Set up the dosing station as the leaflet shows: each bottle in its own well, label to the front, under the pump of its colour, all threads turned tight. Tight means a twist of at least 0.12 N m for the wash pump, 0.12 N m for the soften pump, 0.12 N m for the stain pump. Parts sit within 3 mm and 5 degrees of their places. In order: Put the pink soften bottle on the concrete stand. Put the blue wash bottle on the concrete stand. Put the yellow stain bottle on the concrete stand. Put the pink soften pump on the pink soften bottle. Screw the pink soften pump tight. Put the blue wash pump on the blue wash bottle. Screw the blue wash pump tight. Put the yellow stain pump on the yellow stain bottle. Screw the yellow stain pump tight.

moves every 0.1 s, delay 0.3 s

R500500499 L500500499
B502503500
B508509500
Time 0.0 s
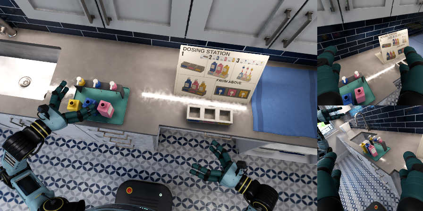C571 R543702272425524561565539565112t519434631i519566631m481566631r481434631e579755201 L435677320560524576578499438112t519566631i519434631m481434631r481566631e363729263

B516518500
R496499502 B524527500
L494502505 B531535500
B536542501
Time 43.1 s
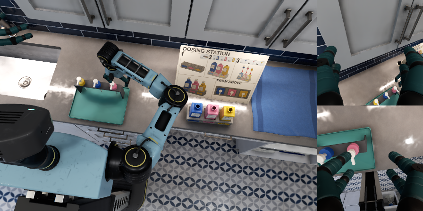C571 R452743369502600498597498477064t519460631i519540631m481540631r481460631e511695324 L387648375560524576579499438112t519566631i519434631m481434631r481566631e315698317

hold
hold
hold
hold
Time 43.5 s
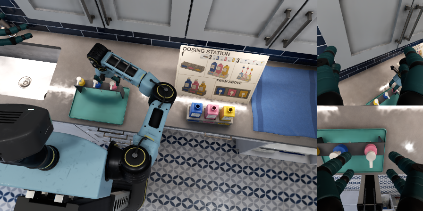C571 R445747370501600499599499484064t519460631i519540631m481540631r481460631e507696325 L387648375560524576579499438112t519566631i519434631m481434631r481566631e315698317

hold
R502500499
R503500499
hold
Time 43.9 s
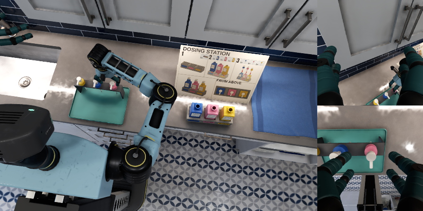C571 R445747370500600500599500484064t519460631i519540631m481540631r481460631e507696325 L387647375560524576579499438112t519566631i519434631m481434631r481566631e315698317

hold
hold
R501515498500499500500t500505500i500494500m500494500r500506500
R502531497500498501500t500511500i500488500m500488500r500512500
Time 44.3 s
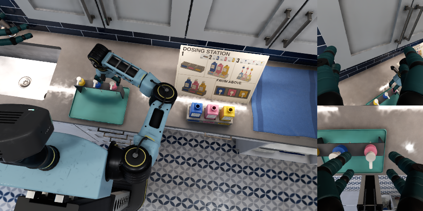C571 R446748370500600500599500484064t519460631i519540631m481540631r481460631e507696325 L387647375560524576579499438112t519566631i519434631m481434631r481566631e315698317

R502540497t500508500i500493500m500493500r500507500
R502538498t500506499i500491499m500491499r500509499
R501531498t500504500i500496500m500496500r500504500
R501523498501500500500t500507498i500490498m500490498r500510498
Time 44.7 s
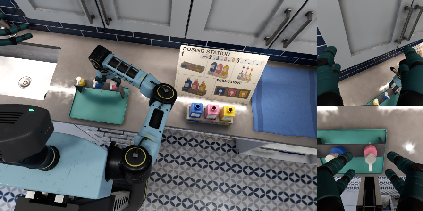C571 R446752370500600499599500485054t519465632i519535631m481535631r481465631e507698325 L387647375560524576579499438112t519566631i519434631m481434631r481566631e315698317

R500514498t500501500i500499500m500499500r500501500
Ri500501500
R501501499m500503501r500497501
hold
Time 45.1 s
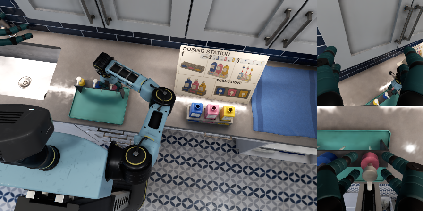C571 R446764370500600499599500485038t519473631i519527631m481527631r481473631e506703323 L387647375560524576579499438112t519566631i519434631m481434631r481566631e315698317

hold
Rt500506500i500495500m500494500r500506500
Rt500512500i500489500m500488500r500512500
Rt500512500i500489500m500488500r500512500
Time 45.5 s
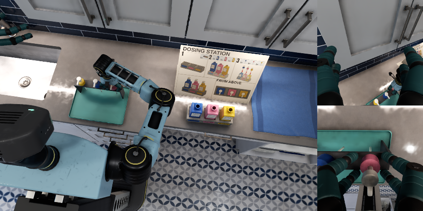C571 R446766370500600500599500485039t519472631i519527631m481527631r481473631e506703323 L387647375560524576579499438112t519566631i519434631m481434631r481566631e315698317

Rt500502499i500498499m500497499r500503499
Rt500507498i500490497m500489496r500511497
Rt500502500i500498500m500497500r500502500
Rt500508498i500490497m500489497r500511497
